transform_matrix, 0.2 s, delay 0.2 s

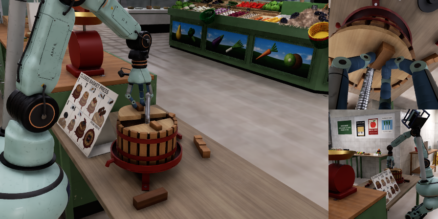R 367 121 257, 1 -7 -100, 100 9 1, 15, tips 0 -23 146, 6 10 141, -6 10 142. Base. Camera -83 -974 701, 42 83 -37, 90 -44 4
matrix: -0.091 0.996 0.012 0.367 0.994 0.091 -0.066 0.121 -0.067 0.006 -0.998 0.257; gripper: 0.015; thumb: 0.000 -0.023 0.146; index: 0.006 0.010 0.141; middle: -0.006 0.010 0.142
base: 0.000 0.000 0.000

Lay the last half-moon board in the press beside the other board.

matrix: -0.095 0.991 0.099 0.370 0.983 0.109 -0.150 0.113 -0.159 0.083 -0.984 0.253; gripper: 0.000; thumb: 0.000 0.002 0.134; index: -0.005 -0.006 0.129; middle: 0.005 -0.007 0.129
